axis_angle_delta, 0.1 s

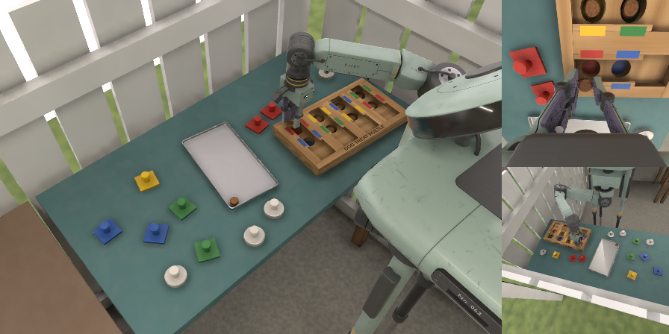R 641 -91 72, 1 0 -100, -100 2 -1, 23. Base. Camera -24 569 996, 50 -38 -78, -61 -80 0

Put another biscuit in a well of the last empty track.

position: -0.8 -1.6 -1.0; rotation: -0.30 0.95 -0.03 0.4; gripper: 2.2
base: 0.0 0.0 0.0
